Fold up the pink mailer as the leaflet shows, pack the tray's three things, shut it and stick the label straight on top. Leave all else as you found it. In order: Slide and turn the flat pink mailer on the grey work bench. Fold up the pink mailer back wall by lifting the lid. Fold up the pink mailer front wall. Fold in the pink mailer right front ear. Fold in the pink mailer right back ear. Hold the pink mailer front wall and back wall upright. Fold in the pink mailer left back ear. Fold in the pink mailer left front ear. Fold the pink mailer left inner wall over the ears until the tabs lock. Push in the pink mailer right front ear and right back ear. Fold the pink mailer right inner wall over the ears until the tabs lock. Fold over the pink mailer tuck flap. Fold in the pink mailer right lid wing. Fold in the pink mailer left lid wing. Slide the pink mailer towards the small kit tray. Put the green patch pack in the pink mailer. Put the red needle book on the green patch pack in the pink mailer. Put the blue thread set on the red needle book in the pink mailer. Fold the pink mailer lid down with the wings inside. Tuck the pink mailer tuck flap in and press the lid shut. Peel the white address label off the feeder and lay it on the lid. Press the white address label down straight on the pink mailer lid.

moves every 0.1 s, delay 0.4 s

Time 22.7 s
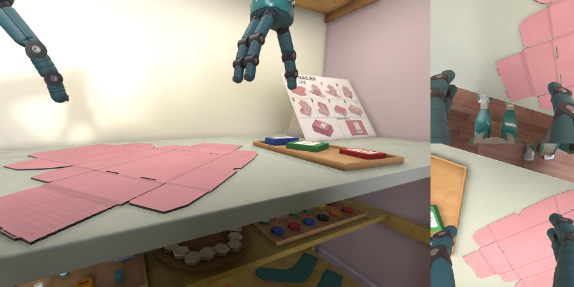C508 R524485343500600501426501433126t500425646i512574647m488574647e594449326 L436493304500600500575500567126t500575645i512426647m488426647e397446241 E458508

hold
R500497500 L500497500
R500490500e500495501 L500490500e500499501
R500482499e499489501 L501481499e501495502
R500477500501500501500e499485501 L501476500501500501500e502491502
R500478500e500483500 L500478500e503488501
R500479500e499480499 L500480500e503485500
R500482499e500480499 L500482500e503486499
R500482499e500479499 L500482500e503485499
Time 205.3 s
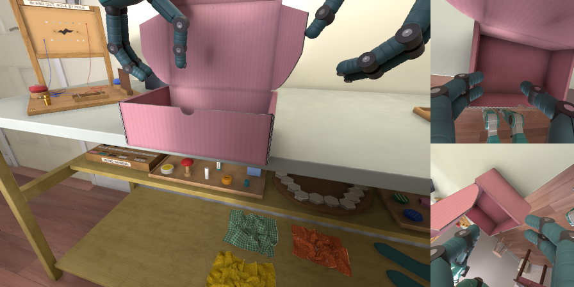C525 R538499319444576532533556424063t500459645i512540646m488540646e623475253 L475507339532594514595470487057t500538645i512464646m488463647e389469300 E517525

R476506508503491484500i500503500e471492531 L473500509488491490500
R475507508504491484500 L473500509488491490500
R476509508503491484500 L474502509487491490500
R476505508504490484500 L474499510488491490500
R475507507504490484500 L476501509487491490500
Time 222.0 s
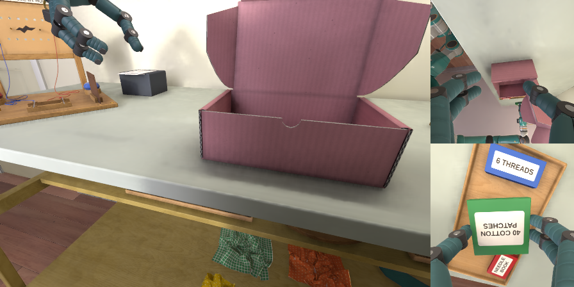C525 R627517315500599510600500504077t500450645i512544647m488544647e632456235 L461500338561576481542489590060t500539646i512462647m488462647e380463291 E517525

R452492484
R452492484
R452492484
R452492484
R453492484
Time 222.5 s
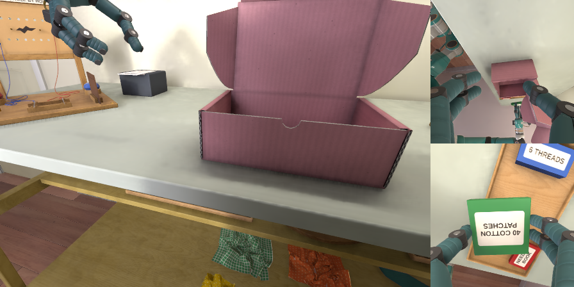C525 R607515309500599510600499504077t500450645i512544647m488544647e633454233 L461500338562576481542489590060t500539646i512462647m488462647e380463290 E517525

R453492486e493496517
R452493488e490496523
R452495494e487497529
R452498501
R453499509
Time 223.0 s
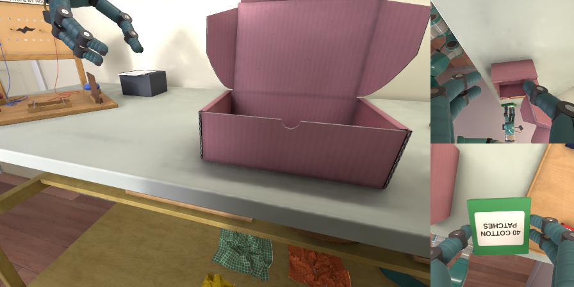C525 R583511300500599511600500504077t500450645i512544647m488544647e631453236 L461500338561576481542489590060t500539646i512462647m488462647e380463291 E517525

R453500514
R453502517
R455503520
R460504523
R465505526e465500528
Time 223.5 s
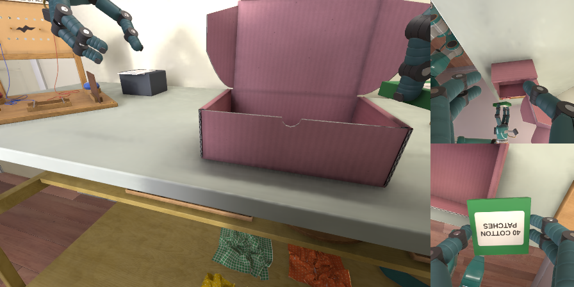C525 R557508301500599510600500504077t500450645i512544647m488544647e622451253 L461499338561577481542489590060t500539646i512462647m488462647e380463291 E517525

R471507528e468501523
R478511528e474508518
R487519523
R494525518
R499528513
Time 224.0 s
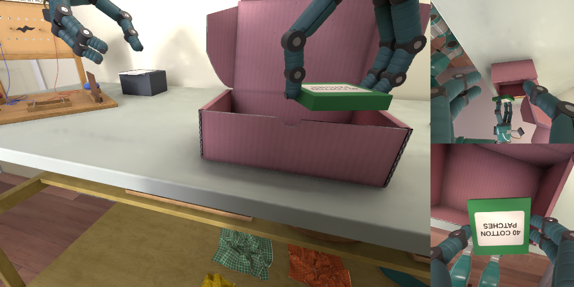C525 R534511313500600510600500504077t500450645i512544647m488544647e603454273 L461500338561577481542489590060t500539646i512462647m488462647e380463291 E517525

R502529509
R502524505
R502520503
R501517502
R500515501
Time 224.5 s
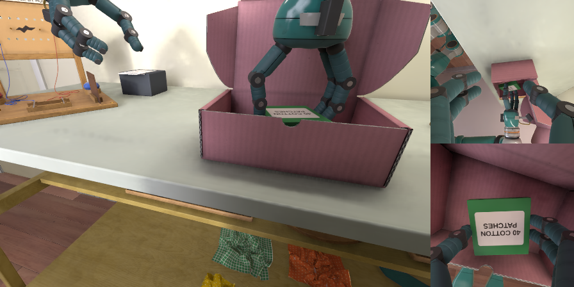C525 R529523323499600510600500504077t500450645i512544647m488544647e593461279 L461500338561576481542489590060t500539646i512462647m488462647e380463291 E517525

R500509501
hold
hold
R500501500500500499500t500508500i500494500m500494500
Rt500503500i500498500m500498500
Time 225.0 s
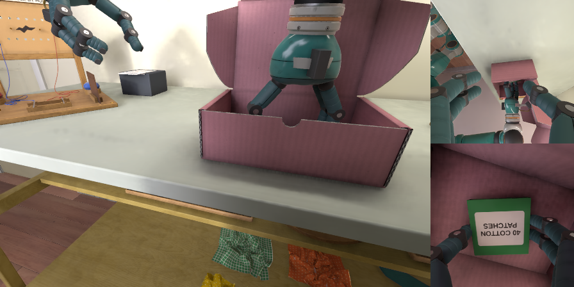C525 R530533325499600510600500504077t500450645i512544647m488544647e593467280 L461500338561576481542489590060t500539646i512462647m488462647e380463291 E517525

Rt500499500i500501500m500501500
Rt500498500i500502500m500502500
Rt500497500i500503500m500503500
Rt500496500i500504500m500504500
Rt500492500i500510500m500511500
Rt500495500m500513500
Rt500498500m500513499
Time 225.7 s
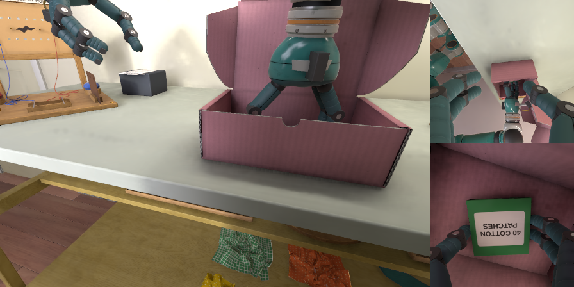C525 R530533325500599510600500504081t500448645i512546647m488546647e592467280 L461500338561576481542489590060t500539646i512462647m488462647e380463291 E517525

Rm500509499
Rm500501500
Rm500497500
hold
Rm500497500
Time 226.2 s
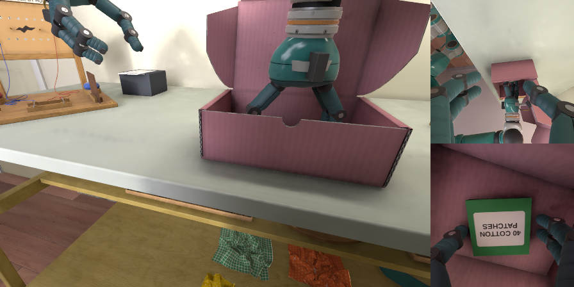C525 R530534325500599510600499504098t500442645i512556647m488559647e592467280 L461500338561576481542489590060t500539646i512462647m488462647e380463291 E517525

hold
hold
Rm500499500
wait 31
R499483495
R497465490
R497459489
R500462487500499500500t500501500m500499500
R507469481499495500500t500505500i500497500m500496500
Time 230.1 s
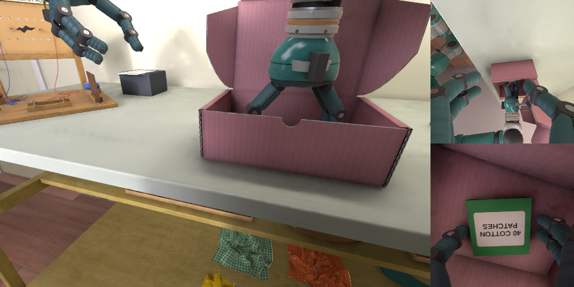C525 R530534325500599510600500504097t500442645i512556647m488557646e592467280 L461500338561576481542489590060t500539646i512462647m488462647e380463291 E517525

R515478474498492500500t500501500i500501500m500499500
R525486470498489500500i500499500
R533492469499487500500e535493473
R539495473498486500500e537494468
R544497478498486500500e536495464
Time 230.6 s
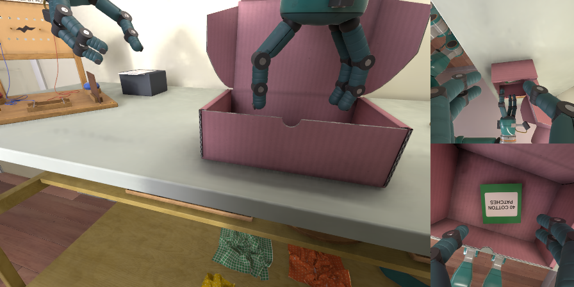C525 R530514318500599510600500507095t500443645i512556647m488556646e597457277 L461500338562576481542489590060t500539646i512462647m488462647e380463291 E517525

R546498481498486500500
R547498483498486500500
R548499485498486499500
R548501486498485499500
R548503488499485499500
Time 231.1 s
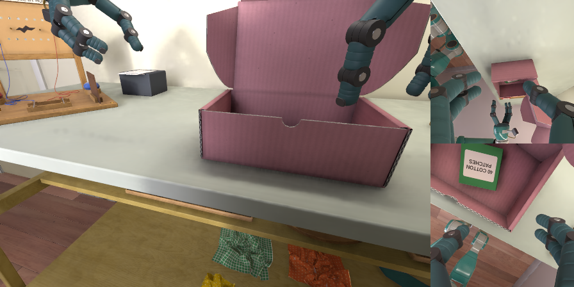C525 R549510303498600508595500531094t500444645i512555647m488555646e616453262 L461500338562576481542489590060t500539646i512462647m488462647e380463290 E517525

R549504490499486499500
R549505491499486499500
R549506492499485499500e508494468
R549506492499485499500e506493470
R549505492499486499500
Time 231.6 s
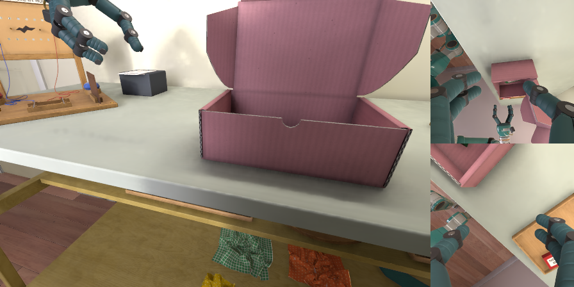C525 R576510294497600505583500556094t500444645i512555647m488555646e630452239 L461500338562576481542489590060t500539646i512462647m488462647e380463291 E517525

R549506491499486499500
R549506492499485499500
R549506492499485498500
R546506492500487498500
R528504495500492499500
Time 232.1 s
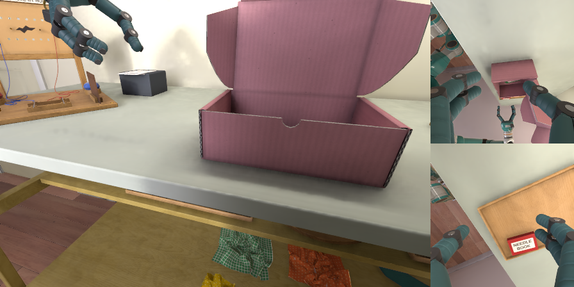C525 R606513289498600502563500578094t500444645i512555647m488555646e636450218 L461500338562576481542489590060t500539646i512462647m488462647e380463291 E517525

R509501499
hold
hold
hold
hold
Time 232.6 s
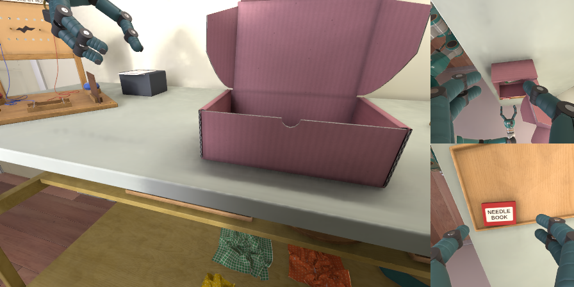C525 R627516286500600500545500589094t500444645i512555647m488555646e636449212 L461500338561576481542489590060t500539646i512462647m488462647e380463291 E517525

R499500500
hold
hold
hold
R498512498t500501500i500499500m500498500
R496524497t500505500i500496500m500495500
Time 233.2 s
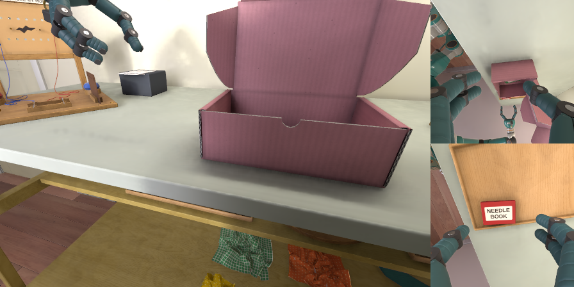C525 R627516286500600500545500589094t500444645i512555647m488555646e636449212 L461500338561576481542489590060t500539646i512462647m488462647e380463291 E517525

R496526497500499500500t500501500i500499500m500499500
R497524498t500504500i500497500m500496500
R498521498t500501500m500499500
R499518499i500498500m500497500
R500515500i500499500m500500501
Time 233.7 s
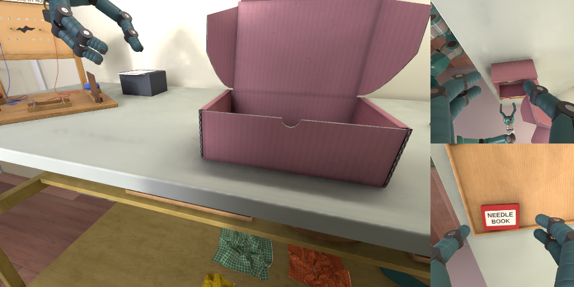C525 R626522285500600500545500589090t500446645i512553647m488553646e636450212 L461500338561576481542489590060t500539646i512462647m488462647e380463291 E517525

R500513500
R500508500m500501500
hold
hold
hold
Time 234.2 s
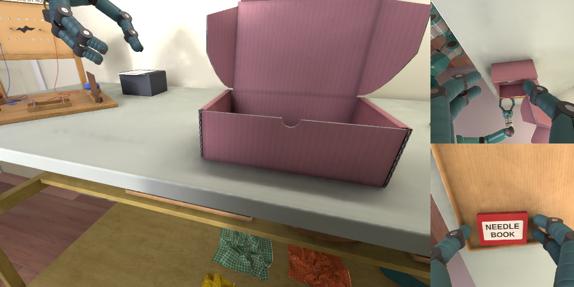C525 R625533284500600500544500590086t500448645i512552647m488551647e637454214 L461500338561576481542489590060t500539646i512462647m488462647e380463291 E517525

R500501499t500499500
R500499499
Rt500504500i500495500m500495500
R500499500
Ri500495500m500495500
R500499500t500503500i500495500m500495500
Ri500495500m500495500
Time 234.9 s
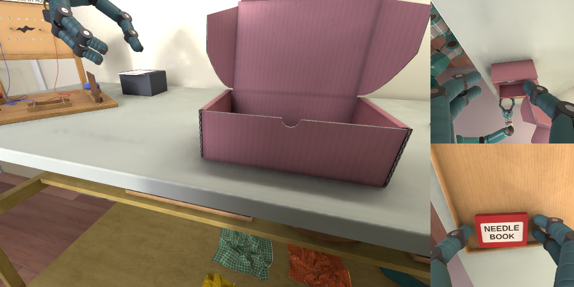C525 R625533284500600501545499590086t500448645i512552647m488551646e637454213 L461500338561576481542489590060t500539646i512462647m488462647e380463291 E517525

Rt500497500i500495500m500495500
Ri500495500m500495500
Ri500495500m500495500
Ri500495500m500495500
Ri500495500m500495500
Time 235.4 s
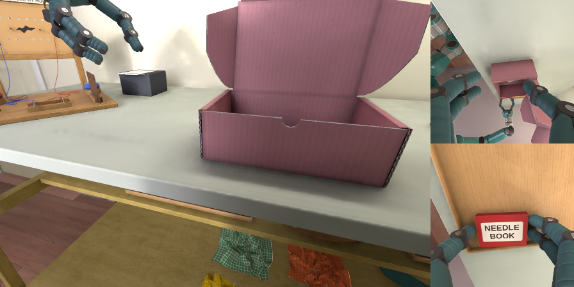C525 R625533284500600500544500590074t500453645i512544646m488544646e637454214 L461500338561576481542489590060t500539646i512462647m488462647e380463291 E517525

Ri500495500m500495500
Ri500495500m500495500
Ri500499500m500499500
Rt500507500i500499500m500499500
Rt500511500i500497499m500497499
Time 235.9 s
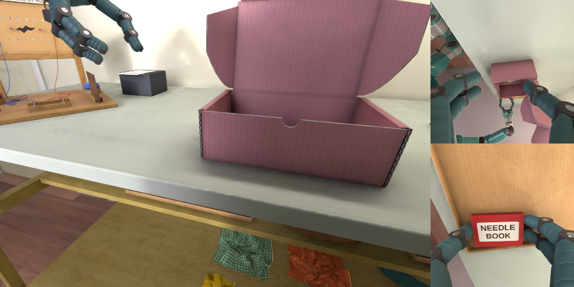C525 R625533284500600500544500590071t500449645i512538647m488537646e637454214 L461500338561576481542489590060t500539646i512462646m488462647e380463291 E517525

Rt500513500i500494499m500494499
Ri500492499m500492499
Ri500491499m500491499
hold
hold
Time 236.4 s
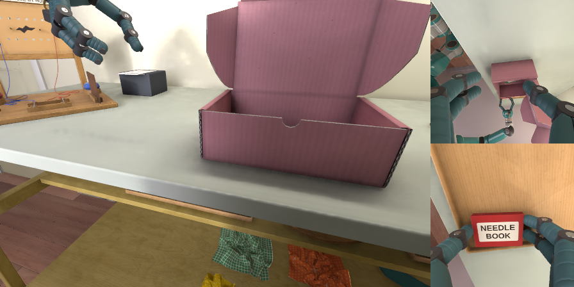C525 R625533284500600500544500590068t500451645i512537647m488537647e637454214 L461500338561576481542489590060t500539646i512462647m488462647e380463291 E517525

R500485500
R500471500
R500466500
R499468501e498489497
R500481500
R501494500
hold
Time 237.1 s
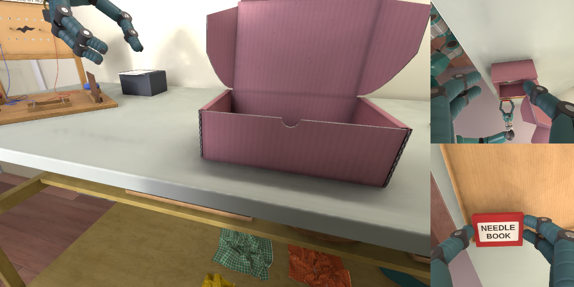C525 R625523284500600500545500590067t500452645i512536647m488536646e636451212 L461500338561576481542489590060t500539646i512462647m488462647e380463291 E517525

hold
R478496505500506500500
R456493510500513500500
R449491511499515500500
R450491511499514500500
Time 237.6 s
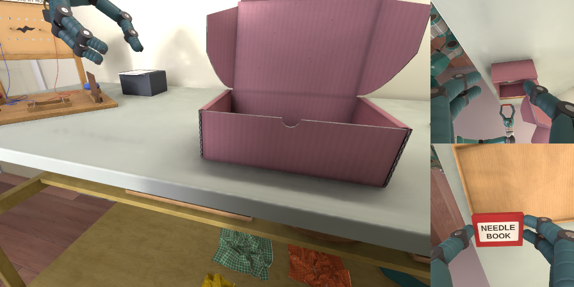C525 R625518284500600500545500590067t500452645i512536647m488536646e636449211 L461500338561576481542489590060t500539646i512462647m488462647e380463291 E517525

R450491511500514500500e495502530
R450491511500515500500e493501533
R450491511500515500500e491502535
R450491511500515500500
R450493511500514500500
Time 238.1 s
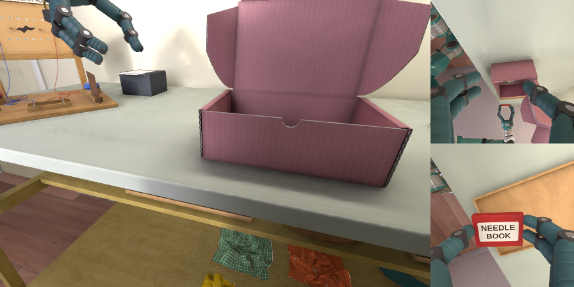C525 R602514289500600500564500577067t500452645i512536647m488536646e635451221 L461500338561576481542489590060t500539646i512462647m488462647e380463291 E517525

R451494513500514500500
R451497514500515500500
R451499516500515501500e472500542
R451501517500515501500
R452502518500514500500
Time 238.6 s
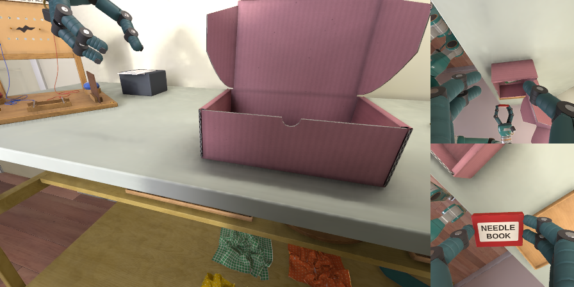C525 R574509295500600500582500557067t500452645i512536647m488536646e629452242 L461499338561577481542489590060t500539646i512462647m488462647e380463291 E517525

R455503520500512500500
R458503523501510500500
R464505527501507500500
R470507529501504500500
R478512528
